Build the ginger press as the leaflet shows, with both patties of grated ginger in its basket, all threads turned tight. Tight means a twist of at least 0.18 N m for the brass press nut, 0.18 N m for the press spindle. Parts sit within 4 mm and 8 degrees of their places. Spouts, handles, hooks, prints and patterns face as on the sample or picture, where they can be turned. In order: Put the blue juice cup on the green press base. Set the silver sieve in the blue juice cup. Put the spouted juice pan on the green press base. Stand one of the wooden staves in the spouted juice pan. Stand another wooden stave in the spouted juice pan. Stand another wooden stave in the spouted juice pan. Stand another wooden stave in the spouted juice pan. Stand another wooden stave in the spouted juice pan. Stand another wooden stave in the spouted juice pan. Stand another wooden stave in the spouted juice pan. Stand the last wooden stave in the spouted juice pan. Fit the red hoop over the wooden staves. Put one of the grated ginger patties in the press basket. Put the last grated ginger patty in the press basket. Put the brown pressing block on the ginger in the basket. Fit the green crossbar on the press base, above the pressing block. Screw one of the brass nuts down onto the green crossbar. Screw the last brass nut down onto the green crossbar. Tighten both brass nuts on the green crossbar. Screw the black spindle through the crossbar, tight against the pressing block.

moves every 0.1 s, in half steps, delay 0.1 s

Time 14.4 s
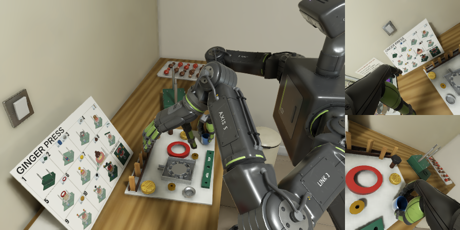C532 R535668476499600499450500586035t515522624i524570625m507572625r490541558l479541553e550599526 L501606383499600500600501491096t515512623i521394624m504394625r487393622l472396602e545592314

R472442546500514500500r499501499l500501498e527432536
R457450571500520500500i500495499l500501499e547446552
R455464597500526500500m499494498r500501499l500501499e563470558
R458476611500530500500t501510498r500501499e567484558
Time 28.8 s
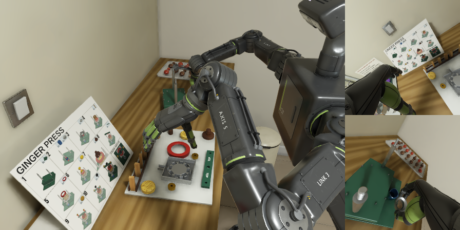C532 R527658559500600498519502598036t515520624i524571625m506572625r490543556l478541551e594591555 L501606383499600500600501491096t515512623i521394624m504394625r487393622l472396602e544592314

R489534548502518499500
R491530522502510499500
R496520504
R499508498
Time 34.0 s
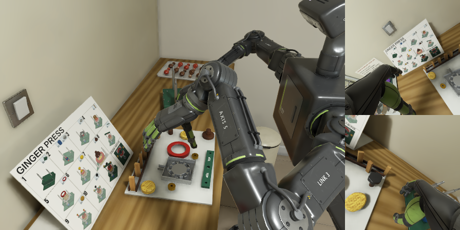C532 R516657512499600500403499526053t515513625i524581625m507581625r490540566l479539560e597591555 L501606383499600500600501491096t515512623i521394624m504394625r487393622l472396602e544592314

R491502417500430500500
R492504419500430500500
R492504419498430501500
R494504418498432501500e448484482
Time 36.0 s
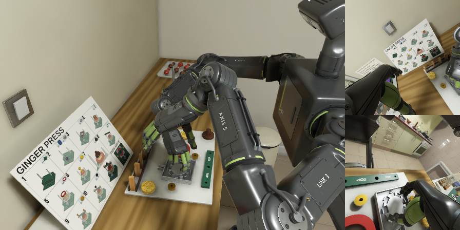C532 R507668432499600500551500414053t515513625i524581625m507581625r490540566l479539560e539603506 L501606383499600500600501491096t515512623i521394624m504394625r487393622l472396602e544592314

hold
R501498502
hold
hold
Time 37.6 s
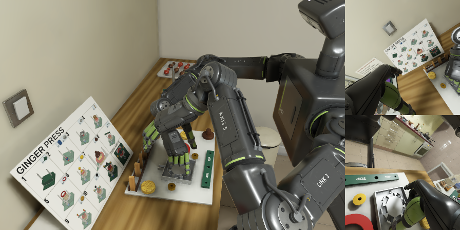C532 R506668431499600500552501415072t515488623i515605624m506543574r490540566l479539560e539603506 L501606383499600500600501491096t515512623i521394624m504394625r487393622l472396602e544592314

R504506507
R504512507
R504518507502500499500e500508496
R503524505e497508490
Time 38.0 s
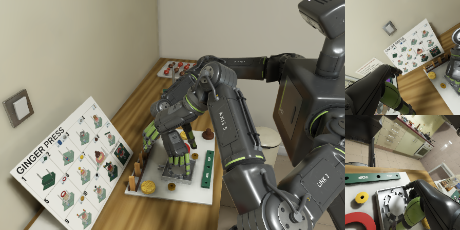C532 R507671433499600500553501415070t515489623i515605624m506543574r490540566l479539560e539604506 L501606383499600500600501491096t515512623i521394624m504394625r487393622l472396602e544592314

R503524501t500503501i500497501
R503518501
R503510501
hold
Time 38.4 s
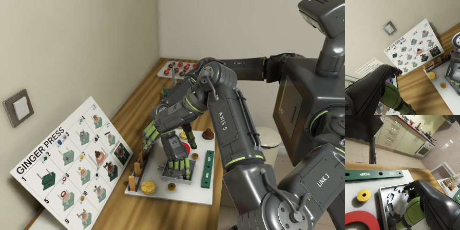C532 R507676433500600501553501415067t515491624i515602625m506543574r490540566l479539560e539606505 L501606383499600500600501491096t515512623i521394624m504394625r487393622l472396602e545592314

hold
R501498502t500502501i500498501
Rt500507501i500492501
Ri500493501
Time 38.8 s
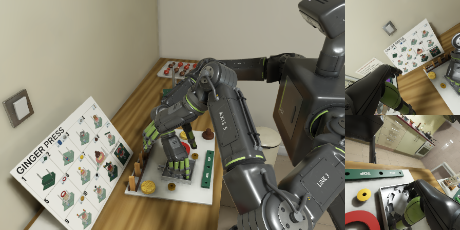C532 R507676433499600501553501415064t515493625i515600625m506543574r490540566l479539560e539606504 L501606383499600500600501491096t515512623i521394624m504394625r487393622l472396602e545592314

Rt500504500i499500500
Rt500506502i500495502l500500499
Rt500515503i500484503m500500497r500500497l501501498
Rt500523503i501473503l501500497
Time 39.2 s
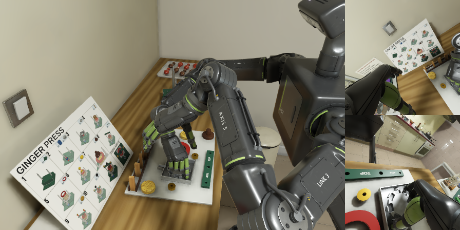C532 R507676433499600501553501415061t515495625i515599626m506543574r490540565l479539559e539606504 L501606383499600500600501491096t515512623i521394624m504394625r487393622l472396602e545591314

Rt500524502m500500497r500500497l501501497
Rm500500497r500500497
Rt501525502m500500497r500500497l501500498
Rm500500497r500500497l500500498
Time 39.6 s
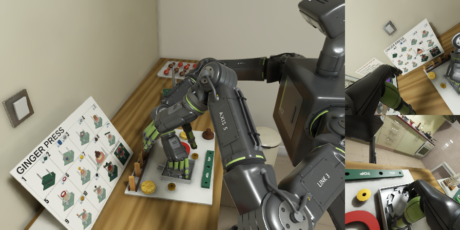C532 R507676433499600501553501415060t515495625i515597626m506543569r490540561l479540556e539606504 L501606383499600500600501491096t515512623i521394624m504394625r487393622l472396602e545592314

hold
R504492503m500500497r500500497l500500498
R504482503
R500464509498506501500m500500497r500501498l500501498
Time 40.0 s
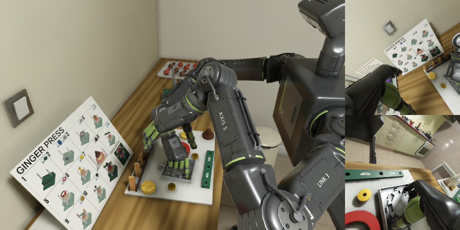C532 R507675433500600501553501415060t515495625i515597626m506544566r491540559l479540553e539606505 L501606383499600500600501491096t515512623i521394624m504394625r487393622l472396602e545592314

R499446521498516501500
R500440545500532500500m500501498r499501499e524462560
R501444569500548500500e539458581
R502454589500560500500m500501498r499501499l500501499e558460596
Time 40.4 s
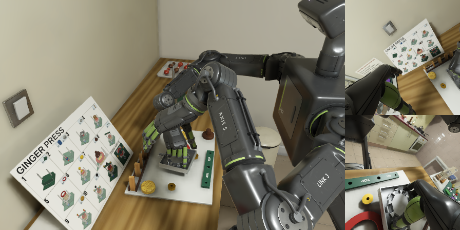C532 R506664442499600501532501405061t515495625i515597626m506544564r490541557l479541552e544598518 L501606383499600500600501491096t515512623i521394624m504394625r487393622l472396602e545591314

R506462600500566500500e571462601
R510468605500568500500e583464593
R513472605500570500500r500502499e589466583
R518476605500570500500e595468573
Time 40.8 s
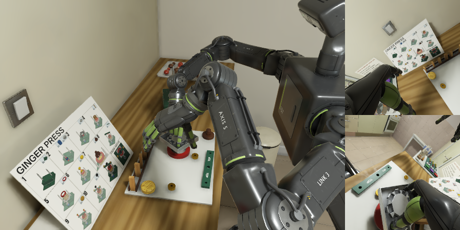C532 R507657465499600501481501402061t515495625i515597626m506545563r490542557l478542551e562590539 L501606383499600500600501491096t515512623i521394624m504394625r487393622l472396602e545591314

R522478605500570500500e600476564
R527480605500570500500e604484555
R528482609499570498500
R532486612499570498500
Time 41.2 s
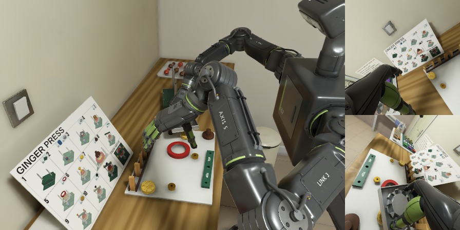C532 R512653489499600500433500425061t515495625i515597626m506545563r490543556l478542551e586587552 L501606383499600500600501491096t515512623i521394624m504394625r487393622l472396602e545592314

R535486612502570499500
R538488611502570499500
R540490614502570499500
R542492613502566499500
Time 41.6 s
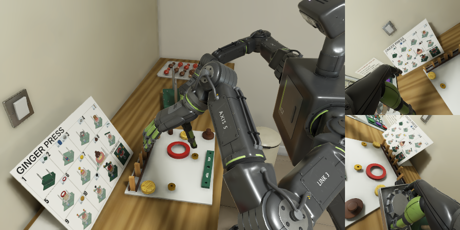C532 R520652514499600500405499470061t515495625i515597626m506545563r490543556l478542551e610593557 L501606383499600500600501491096t515512623i521394624m504394625r487393622l472396602e544592314

R542494613502566499500
R538498615502566499500
R534502615502566499500e551524490
R524504613502564499500e530516494
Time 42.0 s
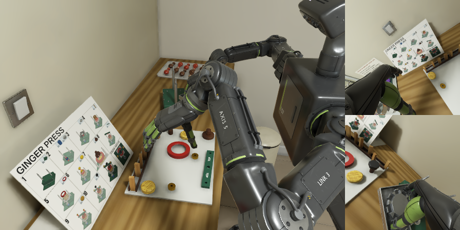C532 R528652540499600500402499520061t515495625i515597626m506545563r490543556l478542551e626599556 L501606383499600500600501491096t515512623i521394624m504394625r487393622l472396602e544592314

R508506608502560499500e504506498
R484510593501552497500
R456512572502542499500
R428514548502530499500
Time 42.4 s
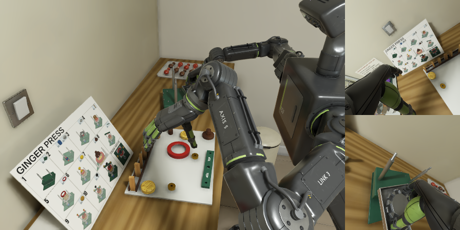C532 R525655561500600499417500556061t515495625i515597626m506545563r490543556l478542551e621597556 L501606383499600500600501491096t515512623i521394624m504394625r487393622l472396602e544592314

R407512529502520499500
R407510511502512499500
R421506500
R445500494
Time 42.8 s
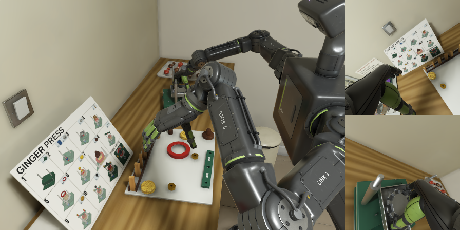C532 R506658565500600500424501565061t515495625i515597626m506545563r490543556l478542551e600590556 L501606383499600500600501491096t515512623i521394624m504394625r487393622l472396602e545592314

R463498494501500502500
R481496494
R493496495
hold
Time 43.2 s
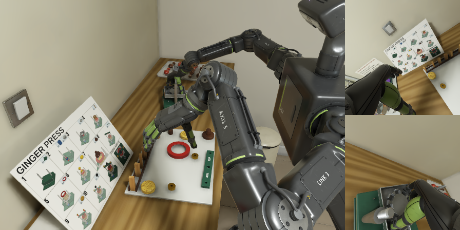C532 R501659564500600500424500565061t515495625i515597626m506545563r490543556l478542551e594589555 L501606383499600500600501491096t515512623i521394624m504394625r487393622l472396602e545591314

Rt499525502i501477502
hold
R502496495504500498500
R502496490509500495500
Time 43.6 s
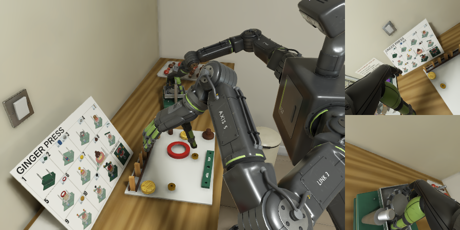C532 R500659564500600501424500565061t514495625i515597626m506545563r490543556l478542551e593589555 L501606383499600500600501491096t515512623i521394624m504394625r487393622l472396602e545591314

R502500490507500496500
R504504494
R503506496
R504506498t502525502
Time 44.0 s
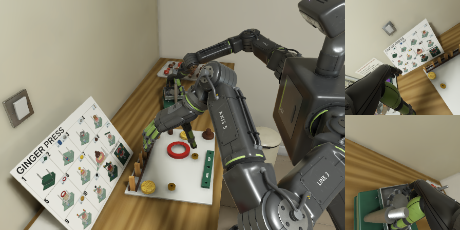C532 R501661563502600504424499565061t514495625i515597626m506545563r490543556l478542551e592589554 L501606383499600500600501491096t515512623i521394624m504394625r487393622l472396602e545592314

R504508498
R502508499
R501502497
hold
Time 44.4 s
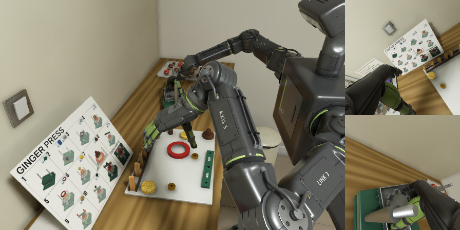C532 R501663563502600504424499565061t515495625i515597626m506545563r490543556l478542551e591590554 L501606383499600500600501491096t515512623i521394624m504394625r487393622l472396602e545591314

hold
hold
Rt500516502i500485502
Rt500504501i500497501
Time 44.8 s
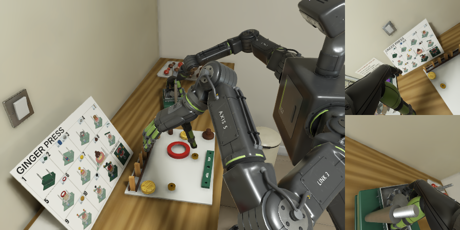C532 R501663563502600504424499565061t515495625i515597626m506545563r490543556l478542551e591590554 L501606383499600500600501491096t515512623i521394624m504394625r487393622l472396602e545591314

Rt500498500i500501500
Rt500497499i500503499
hold
hold
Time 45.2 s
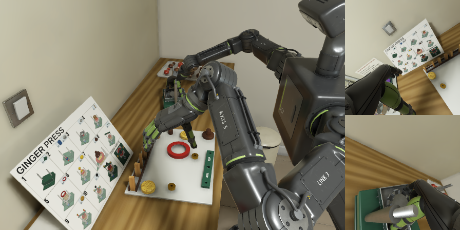C532 R501663563502600504424499565065t515492624i515599626m506545563r490543556l478542551e591590554 L501606383499600500600501491096t515512623i521394624m504394625r487393622l472396602e545591314

hold
hold
R504498498i500503499
Ri500504499
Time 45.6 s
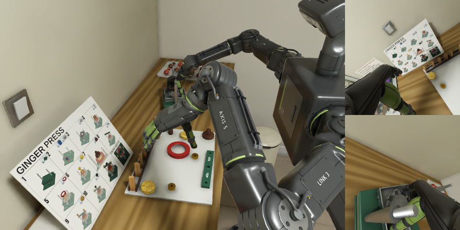C532 R501663563502600504424499565065t515492624i515598626m506545563r490543556l478542551e592590554 L501606383499600500600501491096t515512623i521394624m504394625r487393622l472396602e545591314

R504498498
hold
Rm500500502r500499501l500499501
Rt500499500i500501500m500499506r500500503l500499504
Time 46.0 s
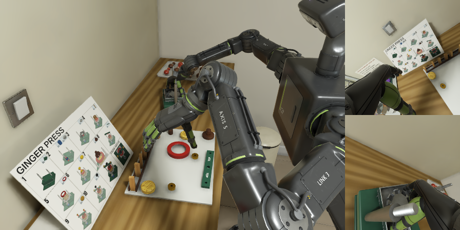C532 R501663563502600504424499565067t515492624i515602625m506545563r490543556l478541551e592590554 L501606383499600500600501491096t515512623i521394624m504394625r487393622l472396602e544591314

Rt500498500i500501500m500498507r500499504l500499503
Ri500501500m500499507r500497504l501499505
Rt500501500i500499500m500500507r500498506l501499504
R501490497t500512501i500488501r500499506l501499505
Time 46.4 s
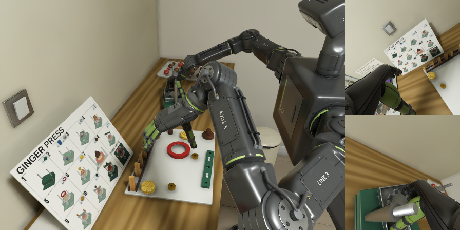C532 R501663563502600504424499565067t515490624i515602625m506543571r490540562l478540557e592590554 L501606383499600500600501491096t515512623i521394624m504394625r487393622l472396602e544591314

R501482497t500514500
R499468498t500508501i500493500
R496454497t500507502i500498501m500500499r500500499l500500499
R484444490502500499500t500510501i500493501m500500497r500500498l500500498
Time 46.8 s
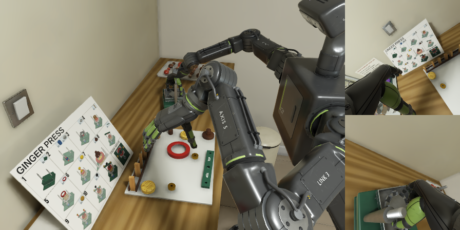C532 R500657563502600504424499565052t515501625i515592626m506543574r490540566l479539560e593589554 L501606383499600500600501491096t515512623i521394624m504394625r487393622l472396602e544591314

R468436481502498499500t500511500i500491500r500500497l500500497
R452440459504496500500t500505499i500494499m500500501r500500501l500500501
R439452437508494498500t500504499i500496499
R437470415510492497500t500506499i500493499r500500503
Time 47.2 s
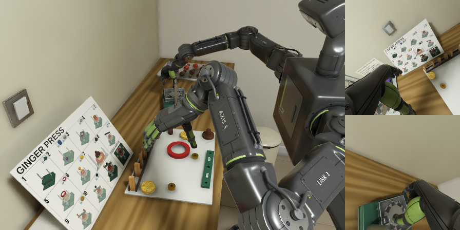C532 R490645555502600507422497563039t515510625i515585626m506543574r490540565l478539559e583584551 L501606383499600500600501491096t515512623i521394624m504394625r487393622l472396602e544591314

R441486402513490498500t500509500i500490500
R448496394513488498500t500510500i500489500e424482456
R456500388513486498500t500503500i500495500e425482450
R466502385513484498500t501509498i501489498m500500498r500500498l501500499e431484448
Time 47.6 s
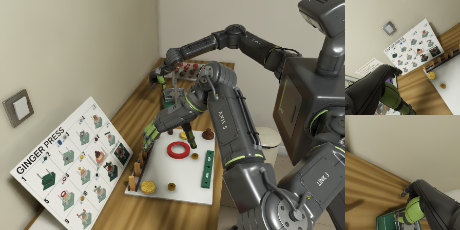C532 R478644533503599517417493555024t515520625i515573626m506543574r490540566l478539560e567581542 L501606383499600500600501491096t515512623i521394624m504394625r487393622l472396602e544592314

R472504384513482495500t500503500i500496500m499500500r500500499l501500500
R479504383512482496500t500503500m500500501r500500501
R483508383512482496500t500503500i500497500m500500501r500500501
R488510383512482494500t501514497i502486496m500500498r500500498l500500498e441498431
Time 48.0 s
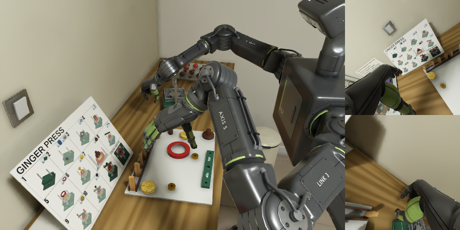C532 R473645507503596527410491543018t515524624i515569626m506543574r490540566l479539560e554580529 L501606383499600500600501491096t515512623i521394624m504394625r487393622l472396602e544592314

R492512383512482492500t500501500i499500500m500501500r500500499l500499500e444494425
R496516381510480493500m500500501r500500501l500500501e448502423
R498520382510478493500r500500501l500500501e451512422
R502524389510480493500r500500501e457514421
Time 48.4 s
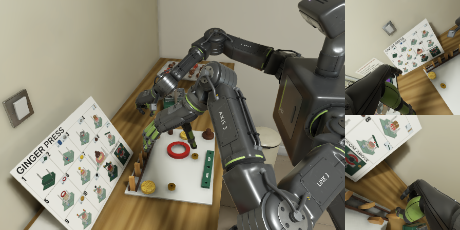C532 R472649481504593536404494528015t515526624i515568625m506543574r490540566l479539560e542580512 L501606383499600500600501491096t515512623i521394624m504394625r487393622l472396602e545591314

R505528399510482493500i500501500e465514421
R506528414508482494500t500499500
R506526432506486495500
R504520455504490496500
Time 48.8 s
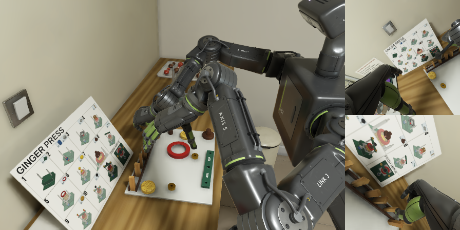C532 R473655462504590542401497515017t515525624i515569625m506543575r490540566l479539560e536583498 L501606382499600500600501491096t515512623i521394624m504394625r487393622l472396602e544592314

R504512473503494496500
R503506487
hold
hold
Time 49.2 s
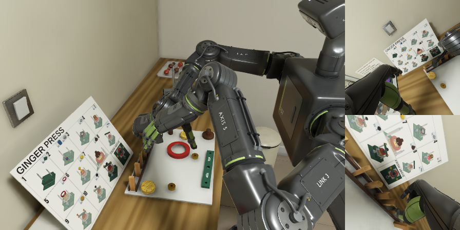C532 R473658458504590544401499513017t515524624i515569625m506543575r490540566l479539560e535585494 L501606383499600500600501491096t515512623i521394624m504394625r487393622l472396602e544591314

hold
hold
hold
R501498506
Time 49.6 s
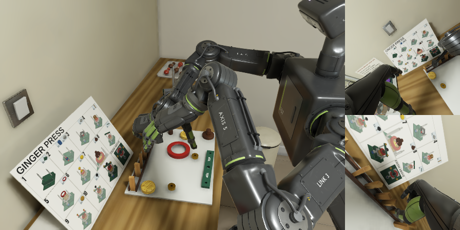C532 R473658458504590544401499513017t515524624i515569625m506543575r490540566l479539560e535585494 L501606383499600500600501491096t515512623i521394624m504394625r487393622l472396602e545592314

hold
hold
R504498503500498500500
hold
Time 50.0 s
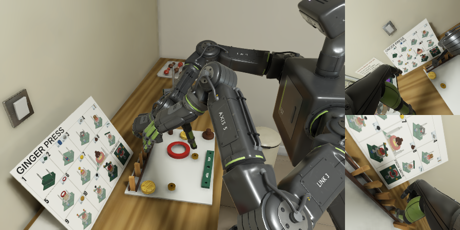C532 R473658458504590544401499512017t515524624i515569625m506543575r490540566l479539560e535585494 L501606383499600500600501491096t515512623i521394624m504394625r487393622l472396602e545592314

hold
R502502499498504501500
R502510499498506501500
R504520498499506498500
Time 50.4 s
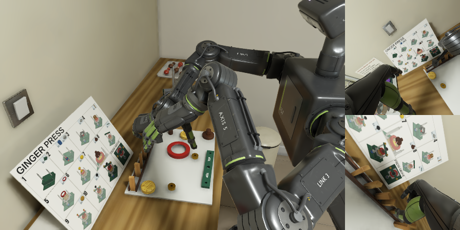C532 R473659458505590543401499514017t515524624i515569625m506543575r490540566l479539560e535586494 L501606383499600500600501491096t515512623i521394624m504394625r487393622l472396602e545592314

R504524500499506498500t500501500i500499500
R503522501t500505499i500495499m500500499r500500499
R503516501t500503500i500497500r500501500
Rt500505499i500495499r500500499
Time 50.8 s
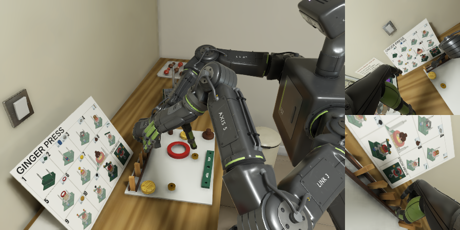C532 R473664458507590542401500517012t515527624i515566625m506543574r490540566l479539560e535590492 L501606383499600500600501491096t515512623i521394624m504394625r487393622l472396602e544592314

Rt500500501i500500501r500500501
R501498502t500503499i500496499r500500499
Rt500502501i500497501m500500501r500500501
Rt500504500i500495500
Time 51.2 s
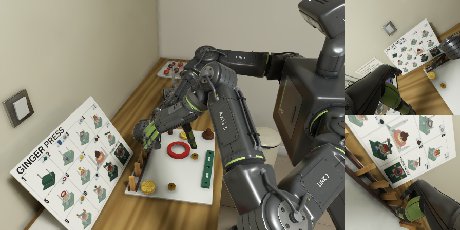C532 R473664458507590542401499517008t515530624i515563625m506543574r490540566l479539560e535590492 L501606383499600500600501491096t515512623i521394624m504394625r487393622l472396602e545592314

hold
Rt500501500
Rt500505499i501493498m500500499r500500499l500500499
Rt501511497i502488496m500500497r500500497l501500497
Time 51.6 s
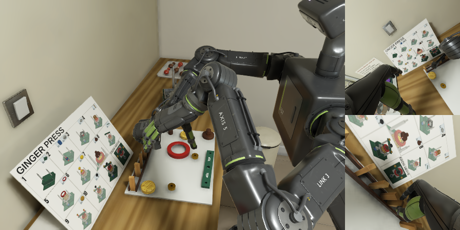C532 R473664458507590543401499517007t515530625i515562626m506543574r490540566l479539559e535590492 L501606383499600500600501491096t515512623i521394624m504394625r487393622l472396602e545592314

Rt501515496i502485495
Rt501514495m500500497r500500497
Rt501515495i502486495m500500497r500500497l501500497
Rm500500497r500500497
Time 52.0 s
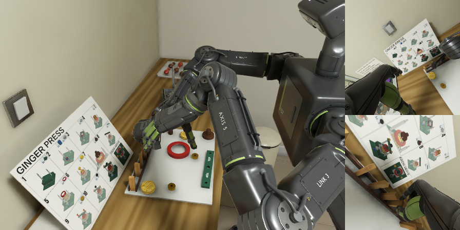C532 R473664458507590543401499517005t515532624i515560625m506543571r490540563l479539556e535590492 L501606383499600500600501491096t515512623i521394624m504394625r487393622l472396602e545592314

Rt501514496m500500497r500500497
Rm500500497r500500497l500500498
hold
R504492503m500500497r500501497l500501498
